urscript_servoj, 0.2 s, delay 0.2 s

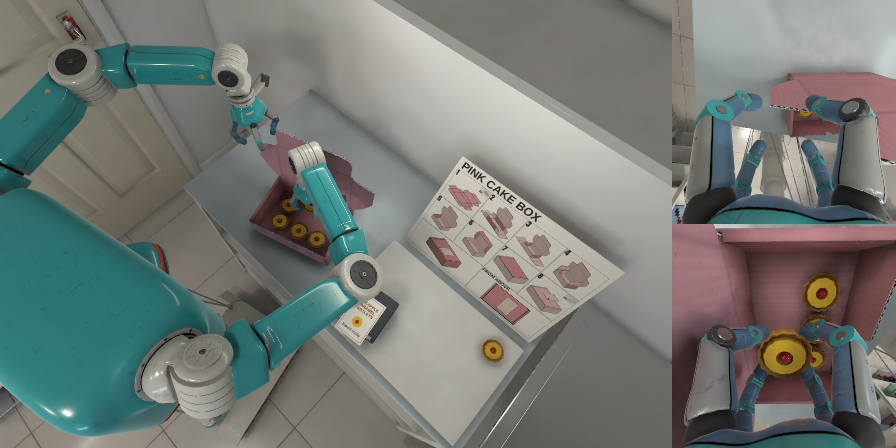R joints 62 34 -54 87 69 -98 -82, 493 -157 958, 0 0 -100, -75 66 0, 46, tips 0 -29 122, 30 0 122, 0 30 122, -29 0 122. L joints 97 25 -80 64 -76 83 18, 532 25 1090, 0 -11 -99, 77 -63 7, 61, tips 0 37 123, 37 0 123, 0 -37 123, -37 0 123. Torso joints 522. Base. Camera 115 -464 1886, 36 22 -91, 53 -85 0
servoj([1.0756, 0.5998, -0.9449, 1.5189, 1.1986, -1.7054, -1.4231]) # right
rq_move(163) # right
set_thumb([0.000, -0.029, 0.122]) # right
set_index([0.030, 0.000, 0.122]) # right
set_middle([0.000, 0.030, 0.122]) # right
set_ring([-0.029, 0.000, 0.122]) # right
servoj([1.7007, 0.4379, -1.4001, 1.1169, -1.3277, 1.4437, 0.3149]) # left
rq_move(131) # left
set_thumb([0.000, 0.037, 0.123]) # left
set_index([0.037, 0.000, 0.123]) # left
set_middle([0.000, -0.037, 0.123]) # left
set_ring([-0.037, 0.000, 0.123]) # left
set_torso([0.522])
set_base([0.000, 0.000, 0.0000])

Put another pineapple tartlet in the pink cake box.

servoj([1.1033, 0.5414, -0.9613, 1.4736, 1.1845, -1.7029, -1.4129]) # right
rq_move(192) # right
set_thumb([0.000, -0.024, 0.120]) # right
set_index([0.021, 0.000, 0.119]) # right
set_middle([0.000, 0.020, 0.119]) # right
set_ring([-0.020, 0.000, 0.119]) # right
servoj([1.6996, 0.4400, -1.3997, 1.1185, -1.3273, 1.4431, 0.3141]) # left
set_index([0.038, 0.000, 0.123]) # left
set_base([0.000, 0.000, -0.0002])
